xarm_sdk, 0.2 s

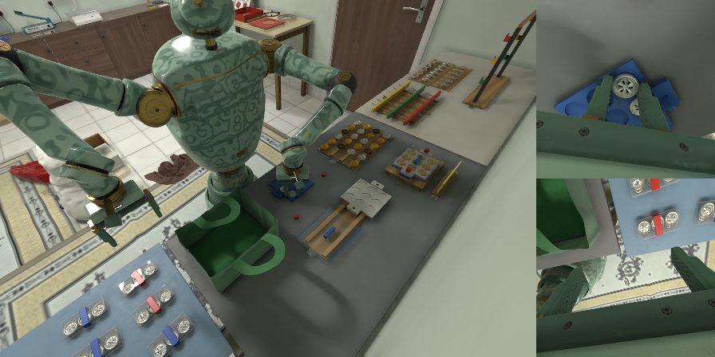R 310 -456 215, 0 0 -100, 0 -100 0, 110. L 404 27 15, 0 0 -100, -70 -71 0, 33. Base. Camera 811 -423 741, -53 44 -73, 68 73 -6
right.set_servo_cartesian([309.6, -455.7, 215.0, -180.0, -0.1, 0.0])
right.set_gripper_position(850)
left.set_servo_cartesian([404.5, 27.2, 15.2, 179.9, -0.2, -44.8])
left.set_gripper_position(253)
base.move(0.0, 0.0, 0.0)

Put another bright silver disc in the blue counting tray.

right.set_servo_cartesian([309.7, -455.7, 215.0, -180.0, 0.0, 0.0])
left.set_servo_cartesian([404.7, 27.2, 13.5, 179.9, -0.2, -44.8])
left.set_gripper_position(223)
